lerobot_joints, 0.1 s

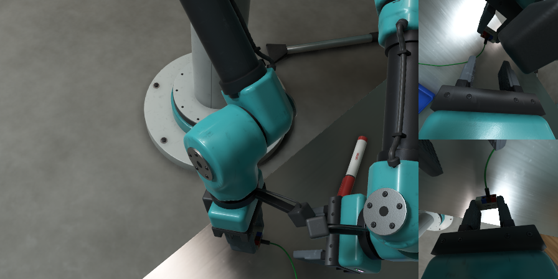R joints -17 63 80 -27 26 -32, 775 -2 53, 28 21 -94, 91 -37 19, 34. L joints -5 75 35 21 84 85, 797 86 87, -23 -63 -75, -97 19 14, 46. Camera 1032 -71 769, -51 2 -86, 4 100 0
{"right_j1.pos": -17.2, "right_j2.pos": 63.0, "right_j3.pos": 80.1, "right_j4.pos": -27.5, "right_j5.pos": 26.2, "right_j6.pos": -31.5, "right_grip.pos": 36, "left_j1.pos": -4.5, "left_j2.pos": 74.7, "left_j3.pos": 34.6, "left_j4.pos": 20.5, "left_j5.pos": 83.5, "left_j6.pos": 84.5, "left_grip.pos": 49}

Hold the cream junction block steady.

{"right_j1.pos": -16.9, "right_j2.pos": 62.6, "right_j3.pos": 80.2, "right_j4.pos": -24.3, "right_j5.pos": 25.3, "right_j6.pos": -40.7, "right_grip.pos": 1, "left_j1.pos": -4.8, "left_j2.pos": 75.0, "left_j3.pos": 36.0, "left_j4.pos": 21.5, "left_j5.pos": 81.2, "left_j6.pos": 85.3, "left_grip.pos": 49}
